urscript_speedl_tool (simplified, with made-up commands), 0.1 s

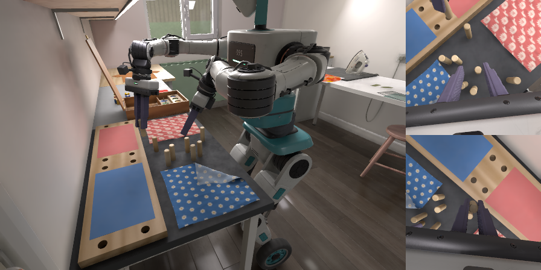R -241 329 685, -13 97 -20, -82 1 58, 18. L -75 358 699, -45 89 9, 20 0 98, 46. Base. Camera 475, -1 49 87, 100 3 0

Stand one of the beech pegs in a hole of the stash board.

right: speedl(in_tool([0.094, 0.099, 0.132, -0.10, -0.01, 0.45]), a=5)
right: rq_move(226)
left: speedl(in_tool([0.006, 0.030, 0.032, -0.02, 0.02, 0.03]), a=5)
left: rq_move(164)
set_base([0.000, 0.000, 0.00])
